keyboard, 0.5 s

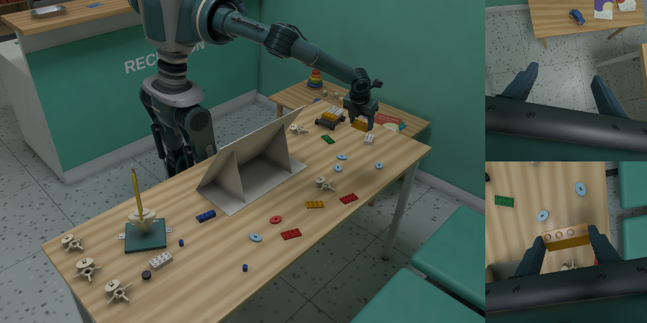R 429 776 1284, 25 93 25, 73 -1 -69, 62. L 0 638 2180, 49 85 19, 37 -1 -93, 78. Base. Camera 1006, 0 59 80, 100 0 0

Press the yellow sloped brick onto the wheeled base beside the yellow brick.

R> a16 f39 w105 q1 x10
